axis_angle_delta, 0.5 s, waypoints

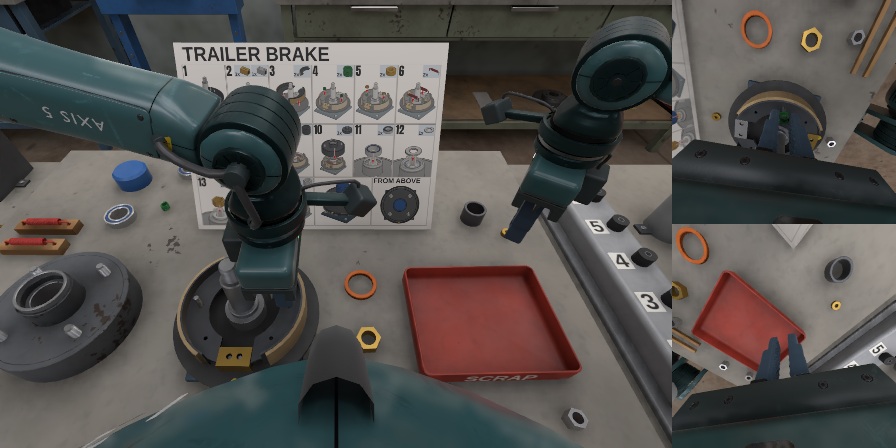R 392 -241 127, -1 0 -100, 82 -57 0, 13. L 310 61 107, 0 0 -100, -100 0 0, 15. Base. Camera 108 0 453, 66 0 -75, 0 -100 0

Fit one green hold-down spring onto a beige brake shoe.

left position: 0.0 0.0 -2.1; gripper: 1.1
base: 0.0 0.0 0.0
